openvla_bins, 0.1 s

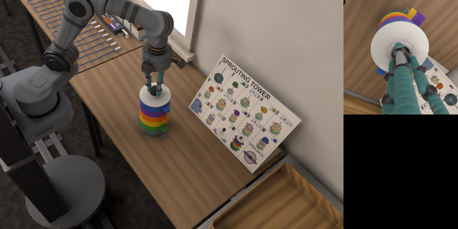R -62 -99 1126, -8 59 80, -47 -73 49, 30. Base. Camera 1092, 8 -60 -80

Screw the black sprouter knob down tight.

128 128 128 128 128 128 49 128 128 128
